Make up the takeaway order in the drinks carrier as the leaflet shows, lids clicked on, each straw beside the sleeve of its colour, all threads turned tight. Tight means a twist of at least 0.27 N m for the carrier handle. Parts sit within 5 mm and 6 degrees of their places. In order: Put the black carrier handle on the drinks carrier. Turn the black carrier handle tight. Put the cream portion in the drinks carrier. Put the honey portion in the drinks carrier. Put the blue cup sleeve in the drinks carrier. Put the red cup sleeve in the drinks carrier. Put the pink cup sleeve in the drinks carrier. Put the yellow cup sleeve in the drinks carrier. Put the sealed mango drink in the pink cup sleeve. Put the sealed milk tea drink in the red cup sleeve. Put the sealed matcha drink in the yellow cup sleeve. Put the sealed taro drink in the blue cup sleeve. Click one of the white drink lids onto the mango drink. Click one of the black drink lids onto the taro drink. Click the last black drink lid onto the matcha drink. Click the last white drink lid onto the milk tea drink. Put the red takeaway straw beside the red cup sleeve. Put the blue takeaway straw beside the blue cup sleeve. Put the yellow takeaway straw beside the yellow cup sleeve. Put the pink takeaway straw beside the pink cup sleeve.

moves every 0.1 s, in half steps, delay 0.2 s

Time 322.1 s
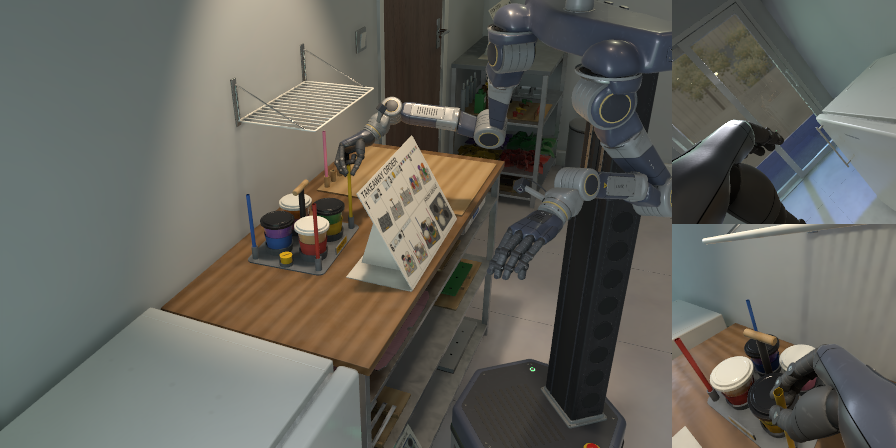C529 R503703704489572431401495511005t516537624i524556625m507559625r490541561l479540555e611681723 L579679526464587466563550559096t515512623i521394624m504394625r487393622l472396602e679676592

Rt500502499i500499499m500498499
Rt499500500i500499500m500499500
Rt500499500i500502500m500502500
Rt500497500i500503500m500503500
Rt500496500i500505500m500505500
Rt500492500i500509500m500508500r500500501l500500501
Rt500490500i500511500m500507500r500500502l500500502
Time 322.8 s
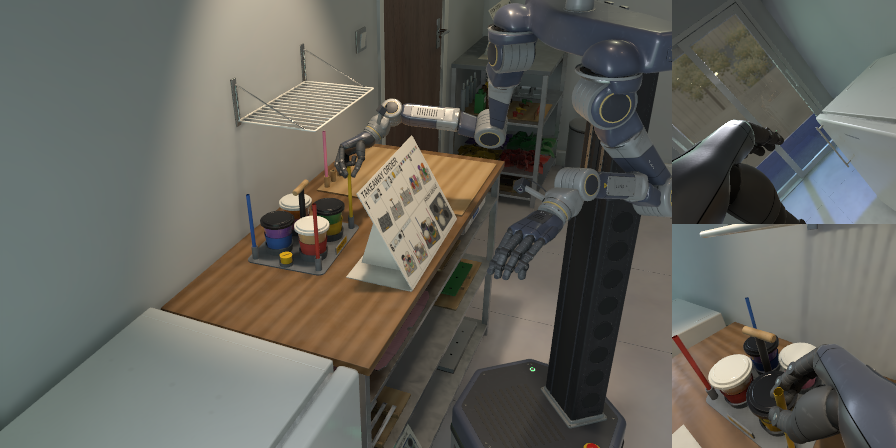C529 R504704704488572431401495511008t516536624i524557625m507561625r490541561l479540555e611681723 L579680526464587466563550559096t515512623i521394624m504394625r487393622l472396602e679676592

Ri500508500r500499504l500499504
hold
Rl500500502
R502490503r500500502
R505478511l500500501
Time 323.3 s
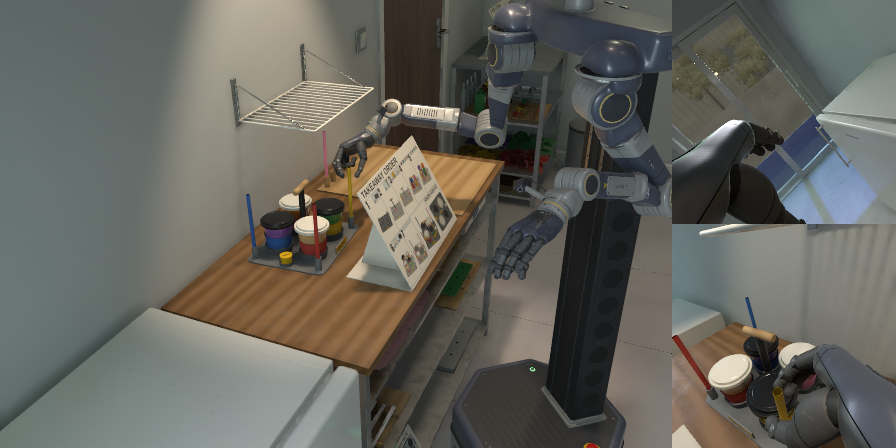C529 R504704704488572431401495511029t515525624i524569625m507569625r491540564l479539558e611681723 L579680526464587466563550559096t515512623i521394624m504394625r487393622l472396602e679676592

R505466523500502500500
R506456532502506499500
R502468544504514500500
R491494557506524499500
R483522567508532497500e504498502
